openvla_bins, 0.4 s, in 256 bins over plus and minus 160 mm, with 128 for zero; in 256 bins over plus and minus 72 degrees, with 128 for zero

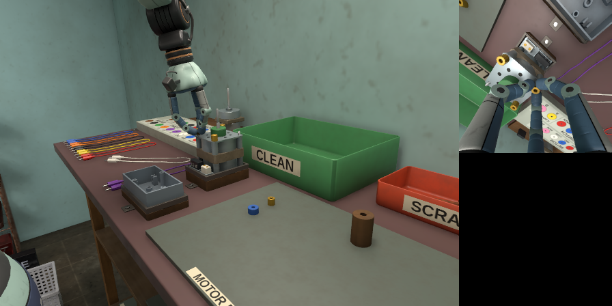R -74 -58 751, 22 94 27, -70 -4 71, 8, tips 0 -10 147, 10 3 146, -11 9 146. Base. Camera 300, -5 -95 -31

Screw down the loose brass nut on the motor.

127 128 129 148 212 153 0 128 128 128 128 129 128 128 126 128 128 128 128
